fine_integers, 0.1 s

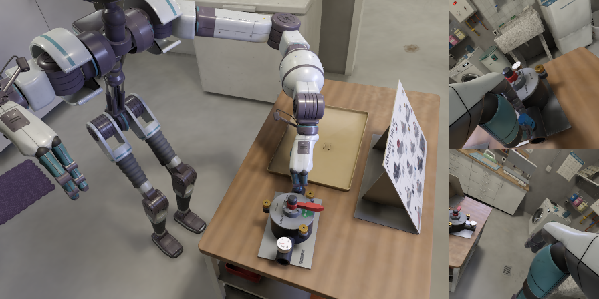R 494 -455 1293, 0 0 -100, 100 0 0, 119, tips 21 -14 152, 30 130 154, 6 130 155. L 752 86 897, 1 -2 -100, -50 87 -2, 9, tips 21 -37 153, 24 -77 154, 9 -56 79. Base. Camera 1124 -569 1795, -52 49 -69, 76 64 -12
49415,-45501,129303,22211,22204,15,11900,2129,-1357,15191,2993,12959,15360,575,13026,15452,75217,8597,89714,-8061,30283,-317,903,2132,-3735,15295,2351,-7735,15419,884,-5622,7880,0,0,0

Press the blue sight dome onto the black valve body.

49578,-45484,129313,22214,22208,10,11900,2124,-1353,15192,2996,12954,15362,572,13022,15453,75209,8600,89867,-8061,30319,-273,0,2344,-5289,14897,2535,-6217,14972,883,-5624,7869,-2,8,0
